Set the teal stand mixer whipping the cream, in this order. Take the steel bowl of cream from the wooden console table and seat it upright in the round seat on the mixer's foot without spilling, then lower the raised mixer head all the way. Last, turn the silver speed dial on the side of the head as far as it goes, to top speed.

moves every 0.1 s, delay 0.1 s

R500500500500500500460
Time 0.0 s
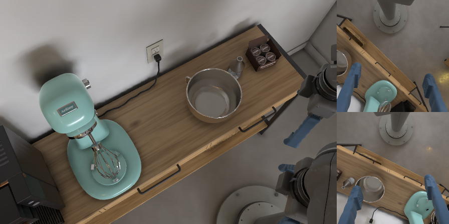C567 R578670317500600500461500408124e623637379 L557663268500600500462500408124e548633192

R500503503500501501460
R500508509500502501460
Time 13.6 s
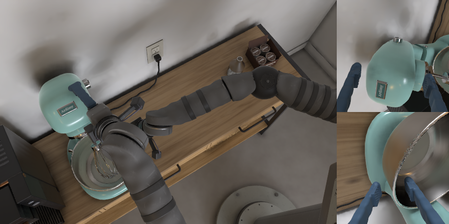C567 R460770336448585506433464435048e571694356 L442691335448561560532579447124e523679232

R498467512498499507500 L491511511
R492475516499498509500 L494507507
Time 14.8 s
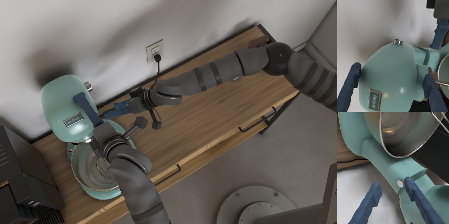C567 R450748355422563502456447427048e581691373 L443699332447547570524588459124e517695214

R494484510501493513500 L518528472518508507500
R496484510501493513500 L516529474517507507500
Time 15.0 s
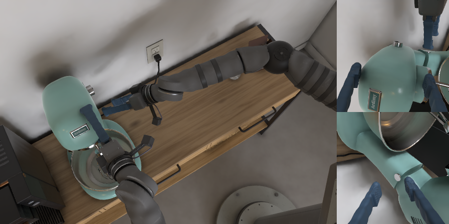C567 R448745357418557500462445425048e582692375 L447702327447535577518594470124e518706202

R497484507500493513500 L515529477516507507500
R498484506500493512500 L513526481515506507500
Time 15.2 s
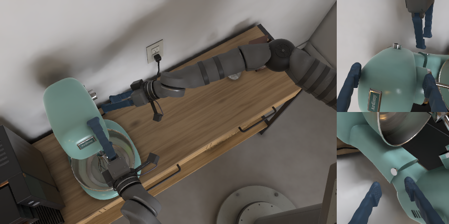C567 R447742359414550496470443423048e585694378 L450707321450522584511597480124e520717193

R499483503501492512500 L511520484513506507500
R500484501501491512500 L509515488511504506500
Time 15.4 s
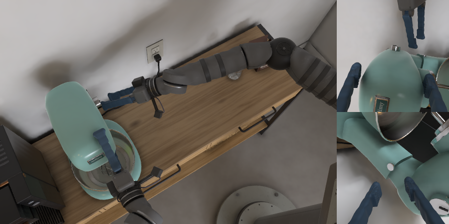C567 R447739361409542492480441422048e587696381 L453714316453510588505600492124e523725187

R502484500501491512500 L507511491508503506500
R504484498500491511500 L505508494506503505500
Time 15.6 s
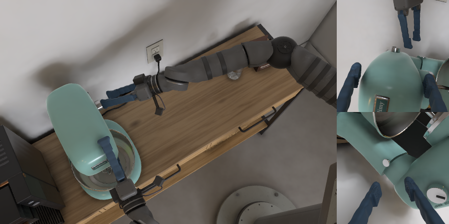C567 R447736361407535487489441420048e588697382 L455718314456502590501600499124e525728184

R506484496500491511500 L504504496505502504500
R507485495501490511500 L502503496503501502500
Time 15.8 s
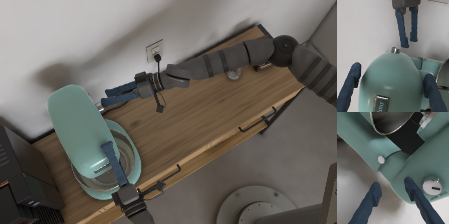C567 R447733360406528482497440420048e590697384 L456720312457496590498600503124e526728181

R508487494501490510500 L501503497502501501500
R509486492501489510500 L501501498502501501500
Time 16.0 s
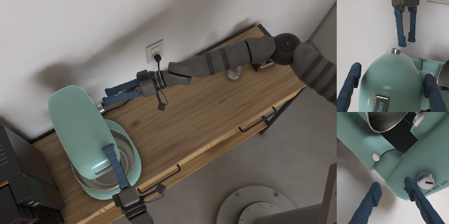C567 R448731360405524478504441420048e591696385 L456721312458493591497600506124e526727180

R510486491501489510500 L501500498502501502500
R512489490501489509500 L501501498
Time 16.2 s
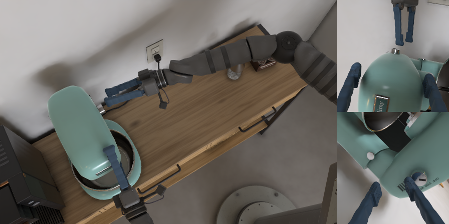C567 R450727358406516470515442420048e591694385 L457722311459492591496600508124e525725180

R514489489501489509500 L501501499501500502500
R515490489501489509500 L501500499501500501500
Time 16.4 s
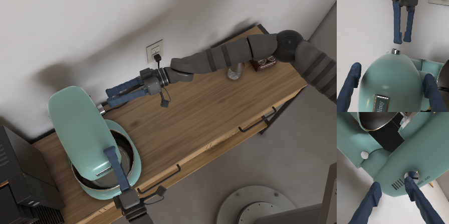C567 R452725357407511464524444421048e592694386 L457723311459490591495600509124e525724179

R513491488501489508500 L501501499501501501500
R508493487501490507500 L501502498501501502500
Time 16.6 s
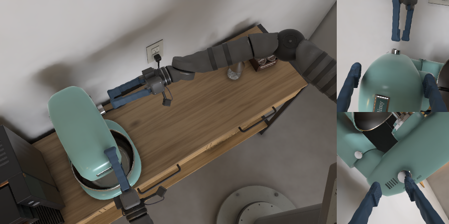C567 R454723355409506458533446422048e593694387 L457723311459489591495599510124e526725179

R500494486501492505500 L502503497501501502500
R490497484 L503505494501500501500
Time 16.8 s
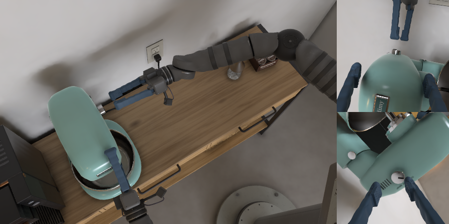C567 R456722353412502452540449424048e593695387 L457723310460488591494599511124e525724179

R482498484500498502500 L505506488501500500500
R479500486 L509507480
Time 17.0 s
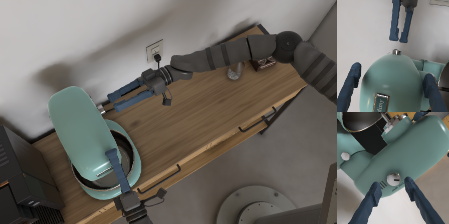C567 R455721350414501449544450425048e591695385 L458723310461486591493599512124e526724179

R481500489 L512507471
R486499491500500500500 L515507465
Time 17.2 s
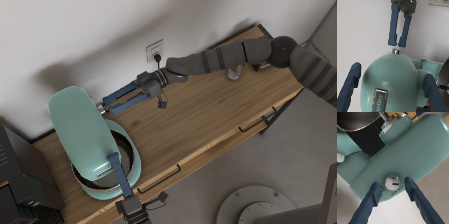C567 R451721347414500448545450426048e587696381 L459724307461486591493599512124e527725176

R491500494 L516506465
L513505471
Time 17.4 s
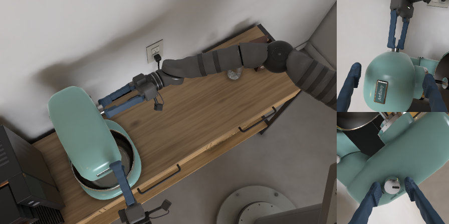C567 R448721345414500448545450426048e584697378 L462726300460486591493599512124e530725170

R498501500 L509503480
hold
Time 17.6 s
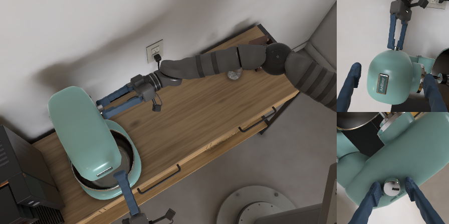C567 R447721345415500448545450426048e583697376 L464726294460486591493599512124e533725164

L502500497
hold
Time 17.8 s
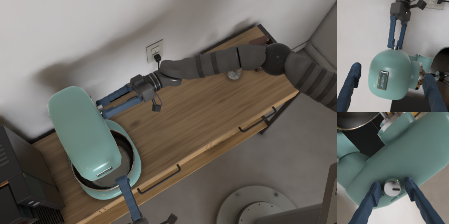C567 R447721345414500448545450426048e583697376 L465727292460486591493599512124e534724162

hold
R500500500500500500481 L500500500
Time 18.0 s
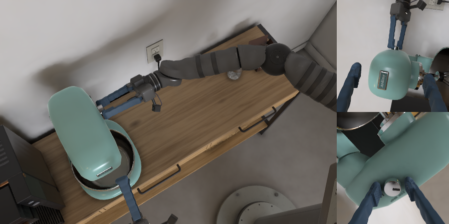C567 R447721345414500448545450426048e583697376 L465727292461486591493599512124e534724162

hold
hold
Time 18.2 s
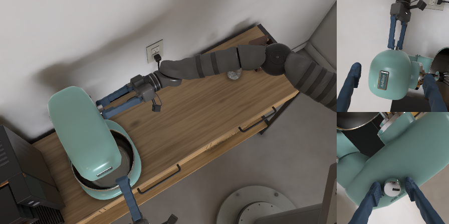C567 R447721344414500448545450426048e583697376 L465727292461486591493599512124e534724162

hold
hold
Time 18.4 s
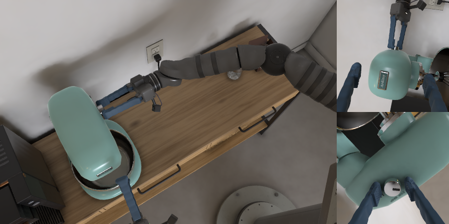C567 R447721345414500448545450426043e583697376 L465727292461486591493599512124e534724162

hold
hold
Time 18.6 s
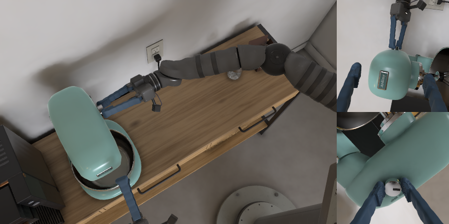C567 R447721345414500448545450426033e583698376 L465727292461486591493599512124e534724162

R500499500495500497496
R500499500489500493500
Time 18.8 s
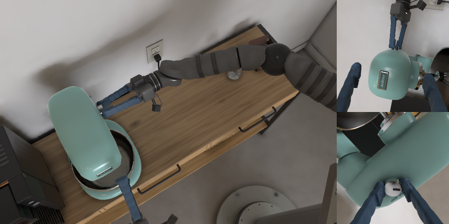C567 R447721345414500448545450426033e583698376 L465727292461486591493599512124e534724162

R500499500481500489500
R500499500475500485500
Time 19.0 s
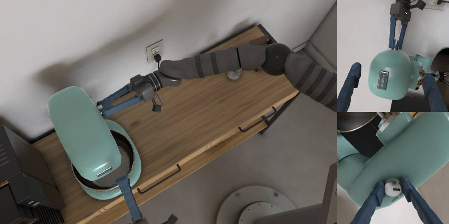C567 R447721345414500448544447428033e583697376 L465727292461486591493599512124e534724162

R500499500470500482500
R500499500467500480500
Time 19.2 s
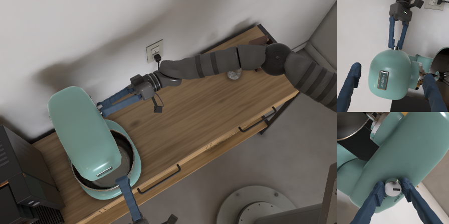C567 R447721345414500448539435435033e583697376 L465727292461486591493599512124e534724162

R500499500466500479500
R500499500465500479500
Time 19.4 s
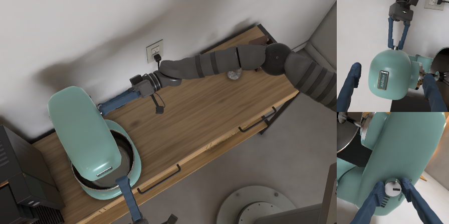C567 R447721345414500448528415454033e582696376 L465727292461486591493599512124e534724162

R500499500465500479500
R500499500465500479500
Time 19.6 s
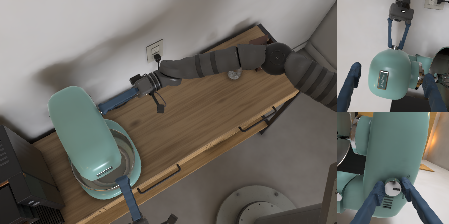C567 R447721345414500448515405475033e582696375 L465727292461486591493599512124e534724162

R500499500466500479500
R500499500468500481500
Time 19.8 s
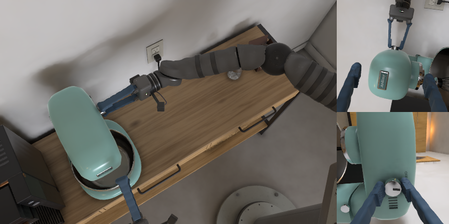C567 R447721345414500448502400496033e582695375 L465727292461486591493599512124e534724162

R500499500472500483500
R500499500476500485500
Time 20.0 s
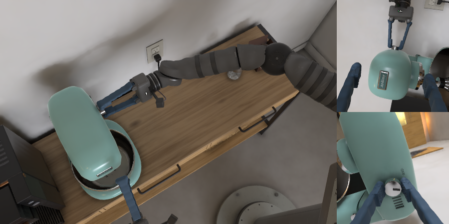C567 R447721345414500448490402517033e582695375 L465727292461486591493599512124e534724162

R500499500480500488500
R500499500484500490500
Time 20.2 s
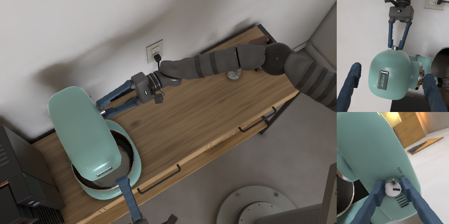C567 R447721345414500448480408533033e582695375 L465727292461486591493599512124e534724162

R500499500487500492500
R500499500489500493500
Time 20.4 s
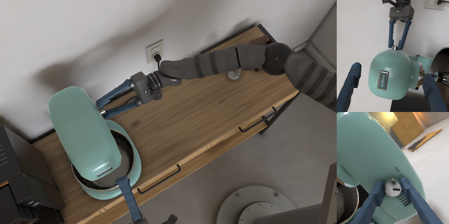C567 R447721345414500448474413543033e582694375 L465727292461486591493599512124e534724162

hold
R500499500496500498500
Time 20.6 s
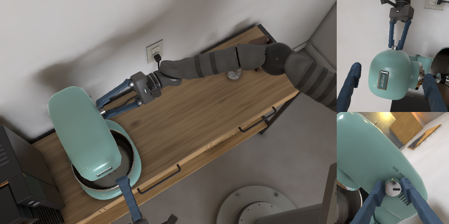C567 R447721345414500448471417547033e582694375 L465727292461486591493599512124e534724162

hold
hold
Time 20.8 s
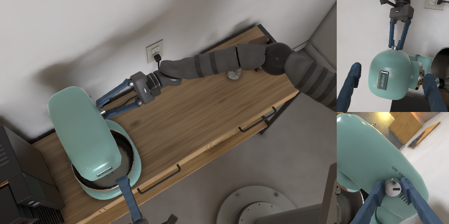C567 R447721345414500448469419551033e582694374 L465727292461486591493599512124e534724162

hold
hold
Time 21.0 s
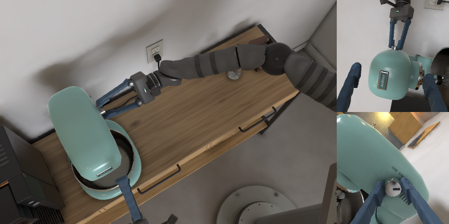C567 R447721345414500448469420551033e582694374 L465727292461486591493599512124e534724162

hold
R500498500
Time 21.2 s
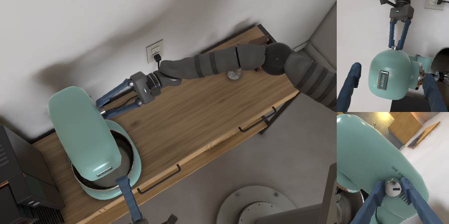C567 R447721345414500448469420551033e582694374 L465727292461486591493599512124e534724162

hold
hold
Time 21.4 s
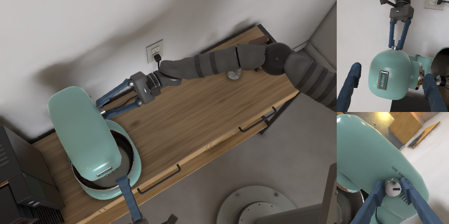C567 R447721345414500448469420551033e582694374 L465727292461486591493599512124e534724162

hold
hold
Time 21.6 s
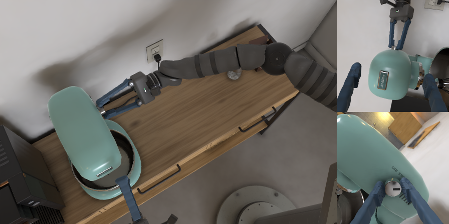C567 R447721345414500448469420551033e582694375 L465727292461486591493599512124e534724162

hold
R500498500500500500523
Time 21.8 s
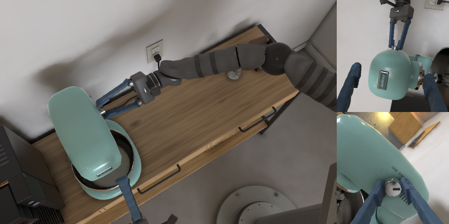C567 R447721345414500448469420551033e582694375 L465727292461486591493599512124e534724162

hold
hold
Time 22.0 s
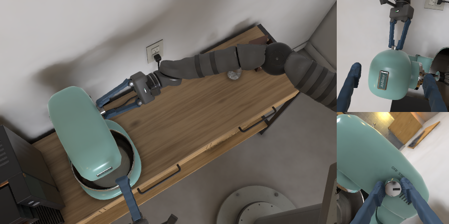C567 R447721345414500448469420551033e582694375 L465727292461486591493599512124e534724162

hold
hold
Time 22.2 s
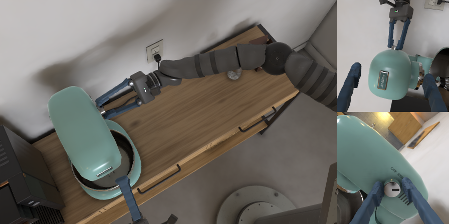C567 R447720345414500448469420551049e582694375 L465727292461486591493599512124e534724162

hold
R501502500
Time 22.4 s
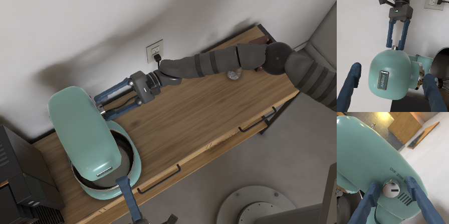C567 R447720345414500448469420551056e582694374 L465727292461486591493599512124e534724162

R505501502
R511501506
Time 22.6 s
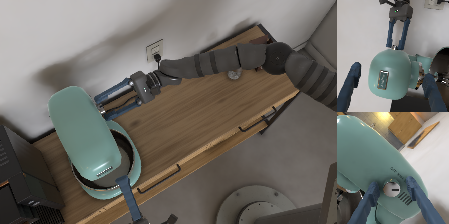C567 R447720345414500448469420551056e582694375 L465727292461486591493599512124e534724162

R520500512
R528500518
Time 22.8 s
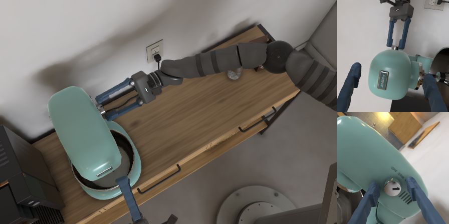C567 R448721345414500448469420551056e583693376 L465727292461486591493599512124e534724162

R533500520
R532500520
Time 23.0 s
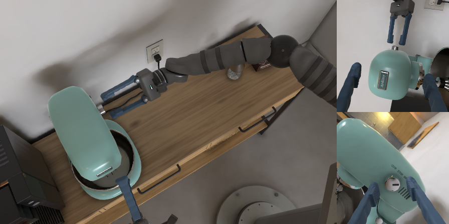C567 R452721347414500448469420551056e587692381 L465727292461486591493599512124e534724162

R526500515
R518500510
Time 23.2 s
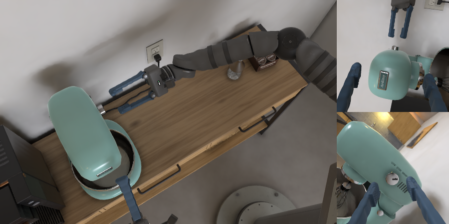C567 R459721352414500449469420552056e593690387 L465727292461486591493599512124e534724162

R509500505
hold
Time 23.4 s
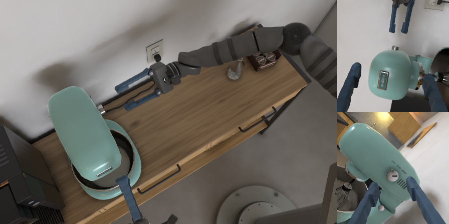C567 R463721354414500449469420552056e597689390 L465727292461486591493599512124e534724162

hold
R500500500
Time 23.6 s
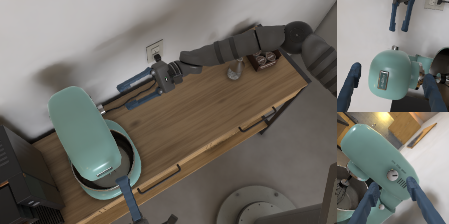C567 R464721355414500448469420551056e597689390 L465727292461486591493599512124e534724162

hold
hold
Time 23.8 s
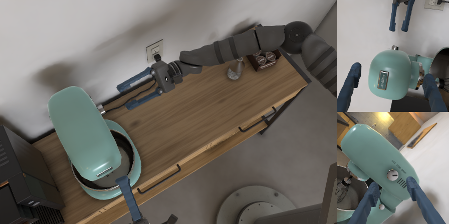C567 R464721355414500448469420551056e597689390 L465727292461486591493599512124e534724162

hold
R500501500
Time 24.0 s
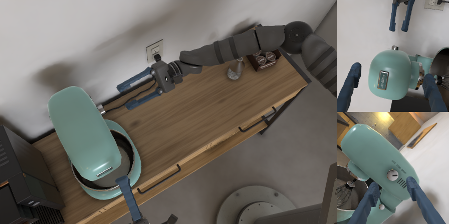C567 R464721355414500448469420551056e597689390 L465727292461486591493599512124e534724162

hold
hold
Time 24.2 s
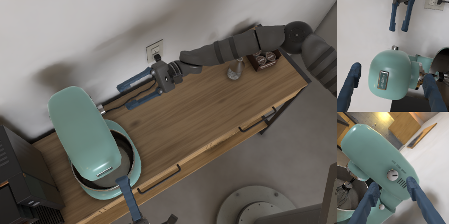C567 R464721355414500448469420551056e597689390 L465727292461486591493599512124e534724162

hold
hold
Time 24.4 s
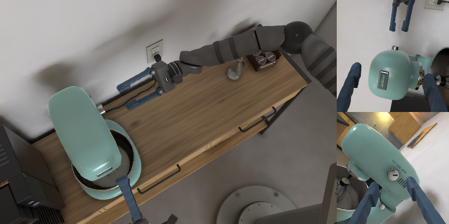C567 R464721355414500448469420551056e597689390 L465727292461486591493599512124e534724162

hold
hold
